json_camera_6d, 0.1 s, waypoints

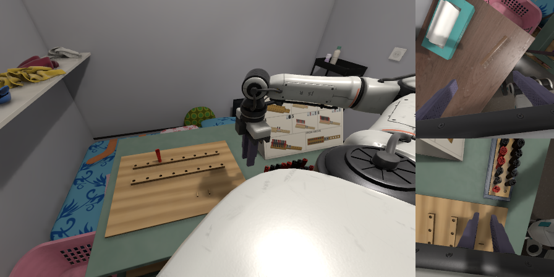R 136 68 582, 7 77 63, 25 60 -76, 26. L -566 308 37, 0 79 62, 57 -50 65, 128. Base. Head -55 38. Camera 1309, 0 -79 -62
{"right": {"position": [0.136, 0.068, 0.582], "rotation": [0.966, -0.212, 0.150, 0.250, 0.596, -0.763], "gripper": 0.026}, "left": {"position": [-0.566, 0.308, 0.037], "rotation": [-0.819, -0.354, 0.451, 0.574, -0.504, 0.646], "gripper": 0.128}, "base": [0.000, 0.000, 0.000], "head": [-0.960, 0.664]}

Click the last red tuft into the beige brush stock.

{"right": {"position": [0.021, 0.048, 0.609], "rotation": [0.963, -0.228, 0.141, 0.253, 0.594, -0.764], "gripper": 0.026}, "left": {"position": [-0.566, 0.308, 0.038], "rotation": [-0.819, -0.354, 0.451, 0.573, -0.505, 0.645], "gripper": 0.128}, "base": [0.000, 0.000, 0.000], "head": [-0.954, 0.664]}
